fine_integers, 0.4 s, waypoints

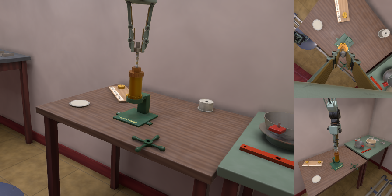R 422 -611 1077, 0 0 -100, 53 -85 0, 27. Camera -471 -1132 1198, 84 44 -31, 48 -87 7
42245,-61115,107660,-30206,-8621,-8,2680

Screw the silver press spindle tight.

42239,-61100,107643,-31417,13,-10,1709
